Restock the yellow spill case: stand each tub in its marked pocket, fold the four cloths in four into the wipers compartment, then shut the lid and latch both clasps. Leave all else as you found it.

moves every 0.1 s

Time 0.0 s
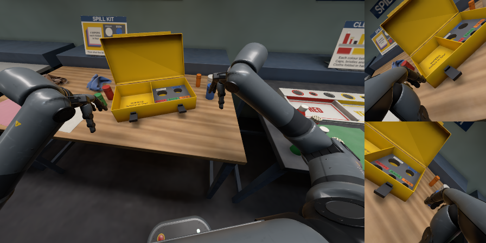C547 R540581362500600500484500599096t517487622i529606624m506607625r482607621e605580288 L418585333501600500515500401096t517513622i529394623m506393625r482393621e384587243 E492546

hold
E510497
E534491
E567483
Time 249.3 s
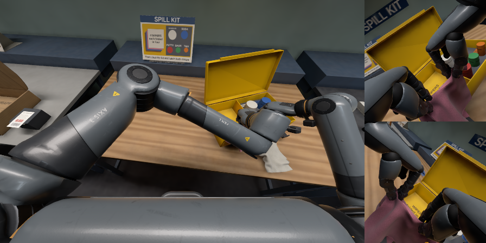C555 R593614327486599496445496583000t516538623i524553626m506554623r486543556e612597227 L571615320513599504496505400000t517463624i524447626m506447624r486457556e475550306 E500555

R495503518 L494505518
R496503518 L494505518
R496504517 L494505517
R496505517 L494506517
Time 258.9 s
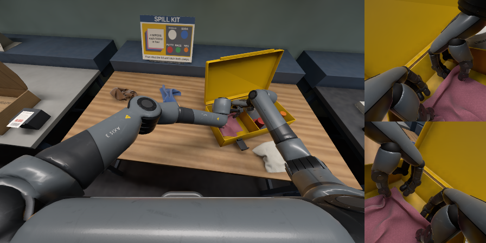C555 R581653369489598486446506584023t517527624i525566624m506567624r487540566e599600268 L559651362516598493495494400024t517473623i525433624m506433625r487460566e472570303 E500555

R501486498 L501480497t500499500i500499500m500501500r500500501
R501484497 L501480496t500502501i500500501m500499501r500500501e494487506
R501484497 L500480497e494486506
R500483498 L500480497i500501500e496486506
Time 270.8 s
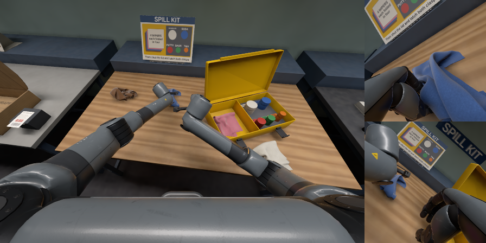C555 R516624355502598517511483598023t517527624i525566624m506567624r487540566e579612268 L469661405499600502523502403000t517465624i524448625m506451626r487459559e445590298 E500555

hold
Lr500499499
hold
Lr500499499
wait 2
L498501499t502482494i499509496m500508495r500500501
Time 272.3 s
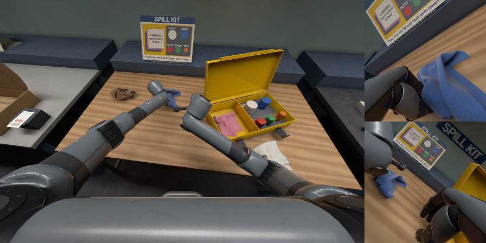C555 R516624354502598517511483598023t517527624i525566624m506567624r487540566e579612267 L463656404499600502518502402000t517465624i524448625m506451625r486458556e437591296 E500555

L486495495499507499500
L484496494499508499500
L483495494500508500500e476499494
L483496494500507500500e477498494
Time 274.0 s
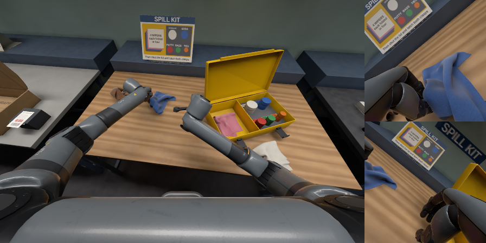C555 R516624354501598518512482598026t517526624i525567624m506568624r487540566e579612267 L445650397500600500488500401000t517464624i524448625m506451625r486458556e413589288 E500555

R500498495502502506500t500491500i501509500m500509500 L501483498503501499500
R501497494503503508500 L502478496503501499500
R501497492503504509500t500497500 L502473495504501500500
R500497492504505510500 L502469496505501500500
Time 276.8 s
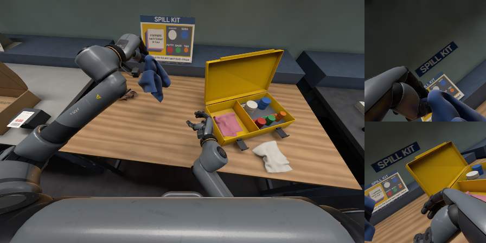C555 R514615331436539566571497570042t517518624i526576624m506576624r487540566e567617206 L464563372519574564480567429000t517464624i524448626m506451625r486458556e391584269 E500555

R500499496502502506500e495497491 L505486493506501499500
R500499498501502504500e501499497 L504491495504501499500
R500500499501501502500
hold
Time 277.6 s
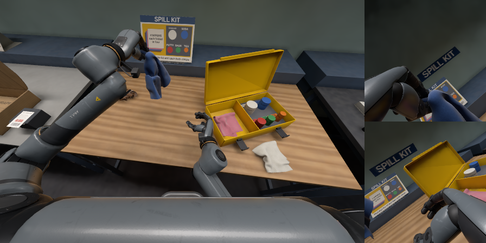C555 R514615331435535568573500569042t517518624i526576624m506576624r487540566e566616203 L465559370521571568480571432000t517464624i524448626m506451625r486458556e391586268 E500555

hold
hold
hold
hold
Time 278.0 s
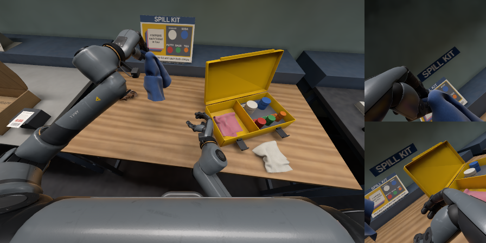C555 R514615331435535568573500569042t517518624i526576624m506576624r487540566e566616203 L465559370521571568480571432000t517464624i524448626m506451625r486458556e391586268 E500555

hold
hold
hold
hold
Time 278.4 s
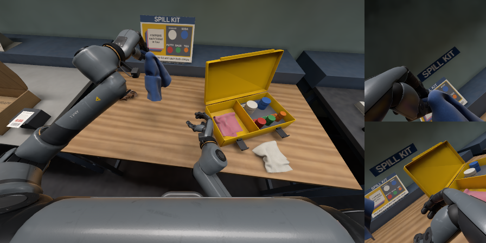C555 R514615331435535568573500569042t517518624i526576624m506576624r487540566e566616203 L465559370521571568480571432000t517464624i524448626m506451625r486458556e391586268 E500555

hold
hold
hold
hold
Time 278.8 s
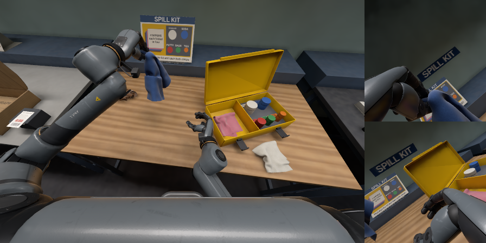C555 R514615331435535568573500569042t517518624i526576624m506576624r487540566e566616203 L465559370520571568480571432000t517464624i524448626m506451625r486458556e391586268 E500555

hold
hold
hold
hold
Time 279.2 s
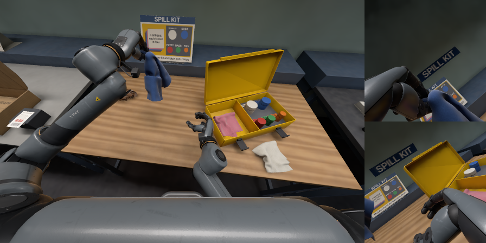C555 R514615331435535568573500569042t517518624i526576624m506576624r487540566e566616203 L465559370520571568480571432000t517464624i524448626m506451625r486458556e391586268 E500555

hold
hold
hold
hold
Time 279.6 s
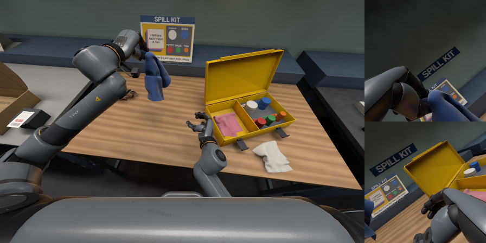C555 R514615331435535568573500569042t517518624i526576624m506576624r487540566e566616203 L465559370520571568480571432000t517464624i524448626m506451625r486458556e391586268 E500555

hold
hold
hold
hold
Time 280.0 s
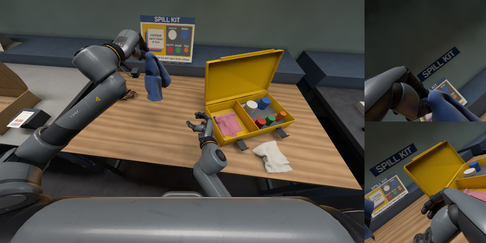C555 R514615331435535568573500569042t517518624i526576624m506576624r487540566e566616203 L465559370520571568480571432000t517464624i524448626m506451625r486458556e391586268 E500555

hold
hold
hold
hold
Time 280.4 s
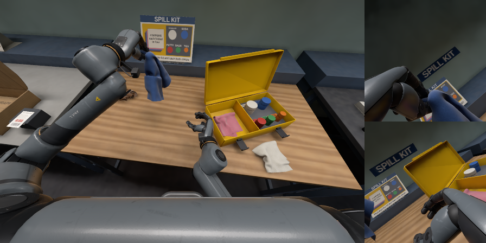C555 R514615331435535568573500569042t517518624i526576624m506576624r487540566e566616203 L465559370521571568480571432000t517464624i524448626m506451625r486458556e391586268 E500555

hold
hold
hold
hold
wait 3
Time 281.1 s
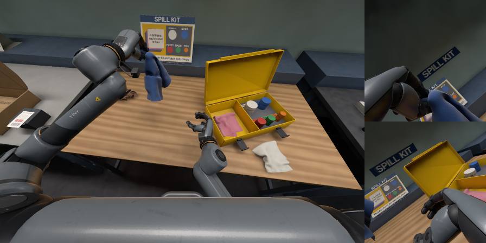C555 R514615331435535568573500569042t517518624i526576624m506576624r487540566e566616203 L465559370521571568480571432000t517464624i524448626m506451625r486458556e391586268 E500555

R498500503500499501500 L500498500
R496500507501497501500 L500496500
R494500512501495502500 L500494500
R492500515501493502500 L500493500
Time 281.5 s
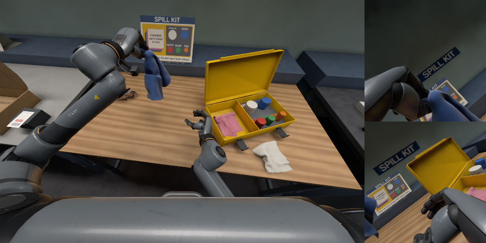C555 R512615333432533566570500572042t517518624i526576624m506576624r487540566e567617207 L465558370521571568480571432000t517464624i524448626m506451625r486458556e391585269 E500555

R490500517501492502500 L501492500
R490501518501492502500e514506528 L501490500
R490501519502492503500e514504529 L500488499
R489501519502491503500e513503529 L500487499
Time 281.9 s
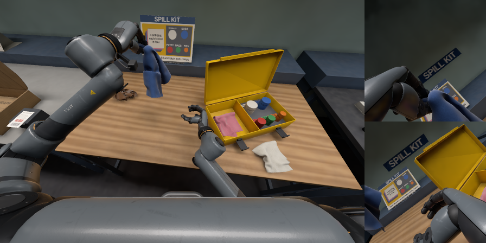C555 R508615341423529558560501580042t517518624i526576624m506576624r487540566e573620218 L465554370520571568480571432000t517464624i524448626m506451625r486458556e391582270 E500555

R489500519502491503500 L500487500
R489500519502491502500 L500487500e497489505
R489500520501491502500 L500486500
R489501519501492502500 L500487500
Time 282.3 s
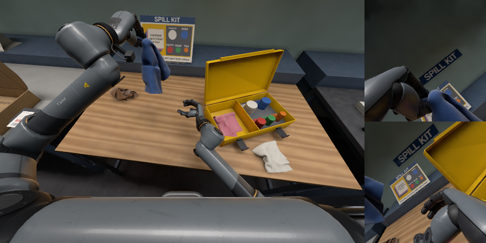C555 R502615350414524546547501588042t517518624i526576624m506576624r487540566e577620231 L465547370520571568480571432000t517464624i524448626m506451625r486458556e390578273 E500555

R489501519502492503500 L500488500
R489501519502492503500 L500490499
R490500518501492502500 L500491499
R491500516501493502500 L500493500
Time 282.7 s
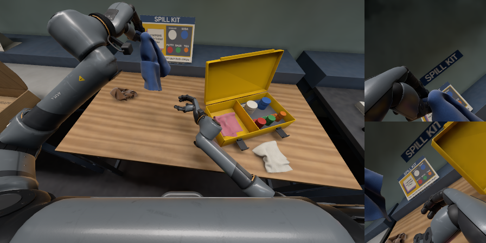C555 R497615358409519536536500593042t517518624i526576624m506576624r487540566e580619243 L465543370520571568480571432000t517464624i524448626m506451625r486458556e390576275 E500555

R494500512501495502500 L500495500
R496500508501496501500 L500496500
R498500504 L500497499
hold
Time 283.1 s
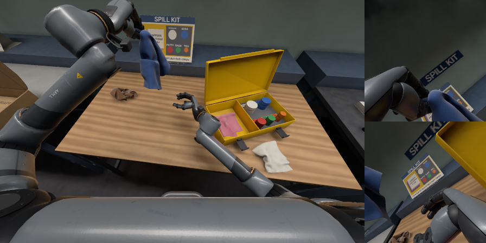C555 R495615361407517531532500595042t517518624i526576624m506576624r487540566e581617249 L465542370520571568480571432000t517464624i524448626m506451625r486458556e390575275 E500555

hold
hold
hold
hold
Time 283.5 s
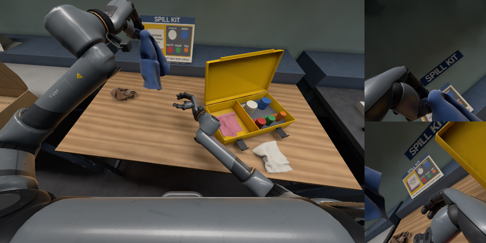C555 R495615361407517531532500595042t517518624i526576624m506576624r487540566e581617249 L465542370520571568480571432000t517464624i524448626m506451625r486458556e390575275 E500555

hold
hold
hold
hold
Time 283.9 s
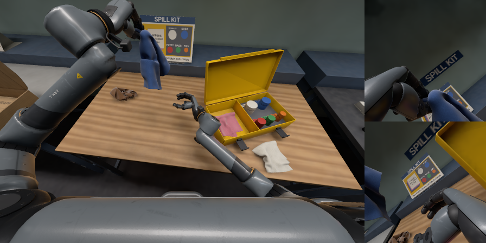C555 R495615361407517531532500595042t517518624i526576624m506576624r487540566e581617249 L465542370520571568480571432000t517464624i524448626m506451625r486458556e390575275 E500555

hold
hold
hold
hold
hold
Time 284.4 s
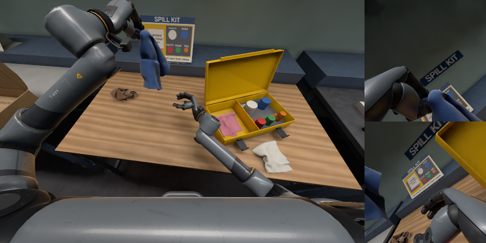C555 R495615361407517531532500595042t517518624i526576624m506576624r487540566e581617249 L465542370520571568480571432000t517464624i524448626m506451625r486458556e390575275 E500555

hold
hold
hold
hold
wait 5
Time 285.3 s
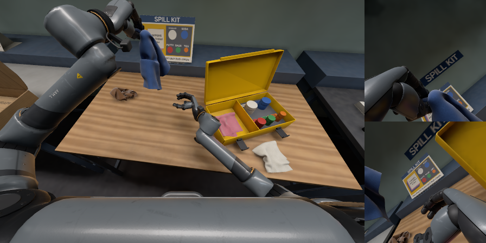C555 R495615361407517531532500595042t517518624i526576624m506576624r487540566e581617249 L465542370520571568480571432000t517464624i524448626m506451625r486458556e390575275 E500555

hold
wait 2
Re498501498
Re491504494
Re484507490
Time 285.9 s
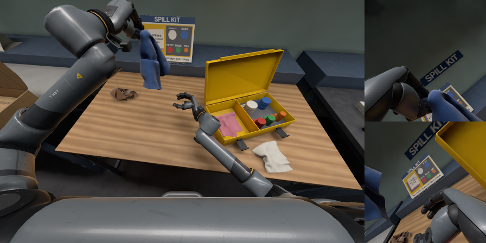C555 R495615361407517531532500595042t517518624i526576624m506576624r487540566e579618248 L465542370520571568480571432000t517464624i524448626m506451625r486458556e390575275 E500555

Re481507488
R499500499e479507488
Re478506488
Re476506488
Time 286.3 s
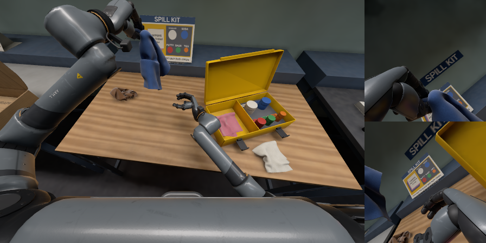C555 R495615361407517531532500595042t517518624i526576624m506576624r487540566e571621243 L465542370520571568480571432000t517464624i524448626m506451625r486458556e390575275 E500555

Re473505488
Re470504488
Re467502489
Re464500489
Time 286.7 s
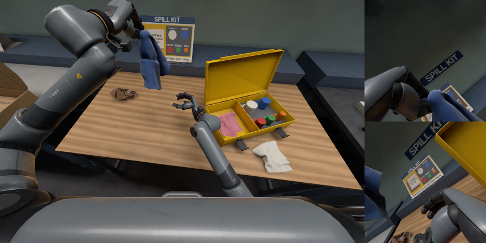C555 R495615361407517532532500595042t517518624i526576624m506576624r487540566e558623238 L465542370520571568480571432000t517464624i524448626m506451625r486458556e390575275 E500555

R499500500500500500500e473499493
R498500500501500502500e490500497
R497500501502501504500e503501500
R495499502503502507500e507500502
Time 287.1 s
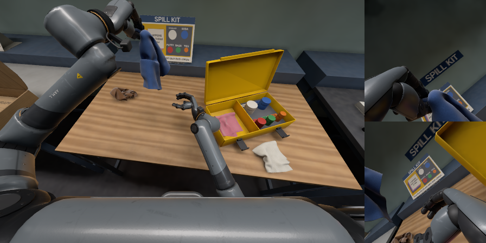C555 R494614361406514532533499595042t517518624i526576624m506576624r487540566e552623236 L465542370520571568480571432000t517464624i524448626m506451625r486458556e390575275 E500555

R494498502503502509500e505500502
R492499501504502510500
R491499502504502510500
R491498502505502510500
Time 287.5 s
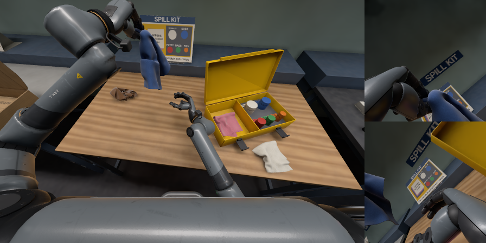C555 R491614362406500535535499594042t517518624i526576624m506576624r487540566e553623237 L465542370520571568480571432000t517464624i524448626m506451625r486458556e390575275 E500555

R492499502505502511500
R492499502504502511500
R491498503504502511500
R491498503504502511500
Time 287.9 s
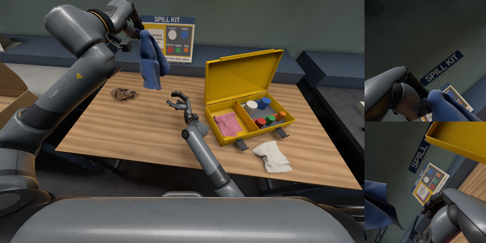C555 R487612363409481538538499592042t517518624i526576624m506576624r487540566e553623240 L465542370520571568480571432000t517464624i524448626m506451625r486458556e390575275 E500555

R491499502504502510500
R491499502504502510500
R491498502505502510500
R492499503505502511500
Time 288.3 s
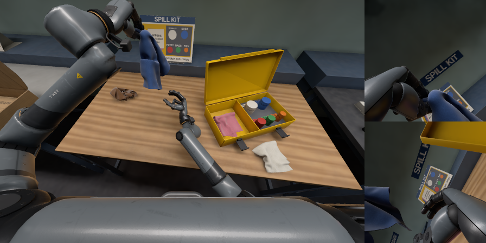C555 R483611364415464538541499591042t517518624i526576624m506576624r487540566e553622245 L465542370520571568480571432000t517464624i524448626m506451625r486458556e390575275 E500555

R491499503504502511500e498497517
R490498503504502510500
R487494504503502508500
R484489506502501506500e491495517
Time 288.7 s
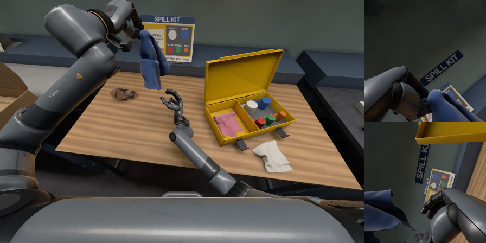C555 R480610365421451538544500590042t517518624i526576624m506576624r487540566e550620252 L465542370520571568480571432000t517464624i524448626m506451625r486458556e390575275 E500555

R485488507502501503500e496494517
R488489506501500501500e498495514
R489490506e499496511
R489489505e500497511
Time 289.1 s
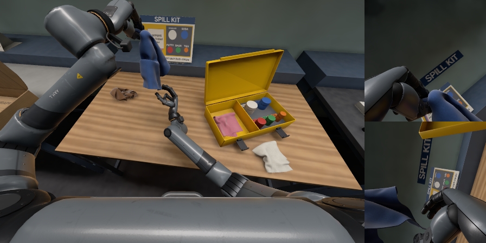C555 R474605368424447538545500589042t517518624i526576624m506576624r487540566e549618259 L465542370520571568480571432000t517464624i524448626m506451625r486458556e390575275 E500555

R490490504e500497510
R492492504e499497508
R495495503e499497505
R498498501e499499502
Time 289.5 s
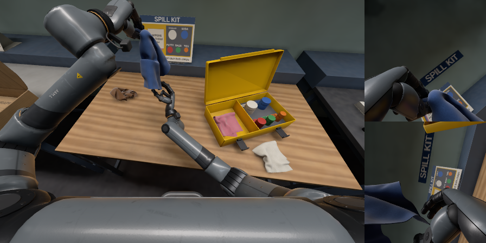C555 R470601370424447538545500590042t517518624i526576624m506576624r487540566e549617262 L465542370520571568480571432000t517464624i524448626m506451625r486458556e390575275 E500555

hold
hold
hold
hold
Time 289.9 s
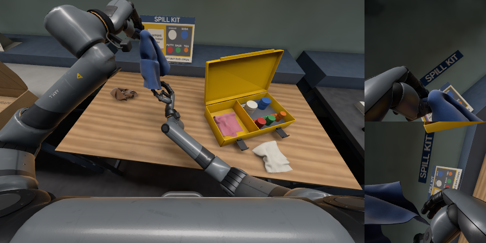C555 R470601370424447538545500590042t517518624i526576624m506576624r487540566e549617262 L465542370520571568480571432000t517464624i524448626m506451625r486458556e390575275 E500555

hold
hold
R502500498t500503500i500499500m500498500
R504501497t500506500i500496500m500495500
